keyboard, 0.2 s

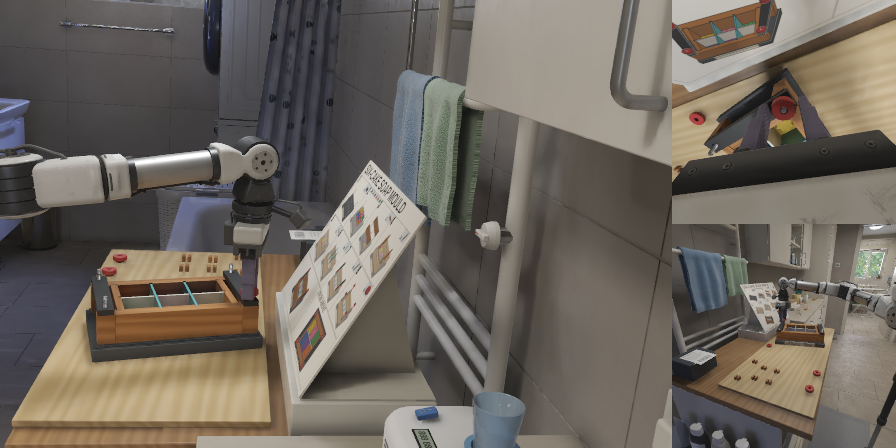R -116 435 1215, 0 100 0, -1 0 -100, 37. Camera 552, 2 25 97, 100 -7 0

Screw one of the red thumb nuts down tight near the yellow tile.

> q3 x37
